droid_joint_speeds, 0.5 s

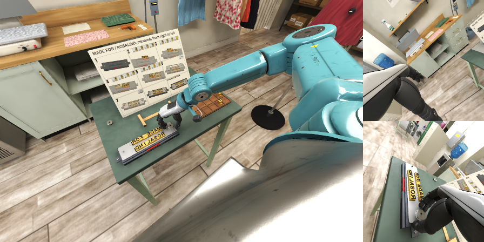R joints 96 66 -118 120 62 -31 20, 424 -223 42, 0 -1 -100, 69 73 -1, 34, tips 15 22 125, 24 72 126, 7 71 125. L joints 104 56 -51 94 75 -105 30, 503 352 420, 0 0 -100, -100 0 0, 96, tips 15 12 123, 21 -106 124, 4 -106 125. Torso joints 331. Base. Head -38 52. Camera 119 -46 519, 49 -38 -79, -61 -79 0

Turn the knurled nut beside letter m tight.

[-0.10, -0.16, 0.20, -0.50, 1.73, -0.35, -2.49, 0.64, 0.000, 0.000, 0.000, 0.000, 0.000, 0.000, 0.000, 0.000, 0.000, 0.00, 0.00, 0.00, 0.00, 0.00, 0.00, 0.00, 0.00, 0.000, 0.000, 0.000, 0.000, 0.000, 0.000, 0.000, 0.000, 0.000, -0.001, 0.000, 0.000, 0.000, 0.00, 0.00]
